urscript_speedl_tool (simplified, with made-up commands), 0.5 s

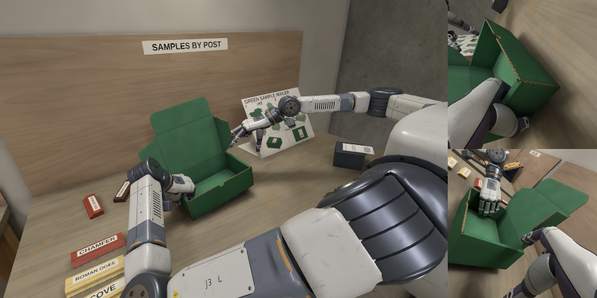R 64 363 783, -36 93 8, -93 -34 -14, 96, tips 15 -12 123, 24 103 125, 6 105 126, -10 40 66, -21 39 60. L -164 489 611, -19 93 32, -85 1 -53, 4, tips 14 -36 124, 20 -54 123, 4 -54 124, -13 -54 121, -28 -55 109. Base. Camera 508, -2 43 90, 100 5 0

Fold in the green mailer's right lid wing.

right: speedl(in_tool([0.036, 0.074, 0.037, 0.10, 0.02, 0.65]), a=5)
right: rq_move(0)
right: set_thumb([0.000, 0.000, 0.000])
right: set_index([0.000, 0.005, -0.001])
right: set_middle([0.001, 0.003, -0.001])
right: set_ring([0.000, 0.000, 0.000])
right: set_little([0.000, 0.000, 0.000])
left: speedl(in_tool([0.000, 0.000, 0.000, 0.00, 0.00, 0.00]), a=5)
left: rq_move(255)
left: set_thumb([0.000, 0.000, 0.000])
left: set_index([0.000, 0.000, 0.000])
left: set_middle([0.000, 0.000, 0.000])
left: set_ring([0.000, 0.000, 0.000])
left: set_little([0.000, 0.000, 0.000])
set_base([0.000, 0.000, 0.000])
